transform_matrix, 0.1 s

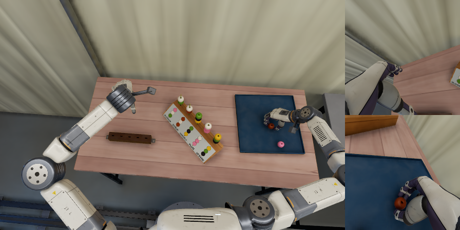R 430 -564 23, -14 6 -99, 85 52 -8, 29, tips 15 24 124, 23 69 125, 6 67 125, -10 41 66, -21 39 59. L 615 91 306, 0 0 -100, -100 0 0, 96, tips 15 12 123, 21 -106 124, 4 -106 125, -13 -107 122, -28 -104 102. Base. Camera 128 25 1151, 40 -9 -91, -25 -97 -2
right matrix: -0.511 0.848 -0.137 0.430 0.850 0.523 0.062 -0.564 0.124 -0.085 -0.989 0.023; gripper: 0.029; thumb: 0.015 0.024 0.124; index: 0.023 0.069 0.125; middle: 0.006 0.067 0.125; ring: -0.010 0.041 0.066; little: -0.021 0.039 0.059
left matrix: 0.000 -1.000 0.000 0.615 -1.000 0.000 0.000 0.091 0.000 0.000 -1.000 0.306; gripper: 0.096; thumb: 0.015 0.012 0.123; index: 0.021 -0.106 0.124; middle: 0.004 -0.106 0.125; ring: -0.013 -0.107 0.122; little: -0.028 -0.104 0.102
base: 0.000 0.000 0.000

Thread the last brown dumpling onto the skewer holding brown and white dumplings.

right matrix: -0.512 0.848 -0.136 0.430 0.850 0.523 0.062 -0.564 0.123 -0.084 -0.989 0.023; gripper: 0.020; thumb: 0.014 0.029 0.124; index: 0.023 0.064 0.125; middle: 0.006 0.062 0.125; ring: -0.010 0.040 0.066
